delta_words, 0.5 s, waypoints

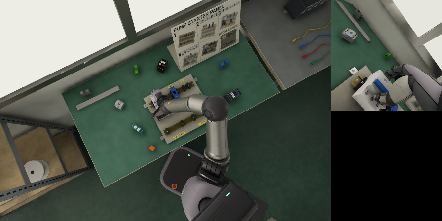R -47 1100 250, 0 100 0, -47 0 88, 40, tips 14 13 104, 20 65 105, 6 65 105, -8 36 47. Base. Camera 1204, 0 99 16, 100 0 0

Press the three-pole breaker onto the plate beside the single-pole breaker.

R right 1 down 21 away 1 tipaway 0 close 15t502522495i499488498m500489497r500499501 B500500500
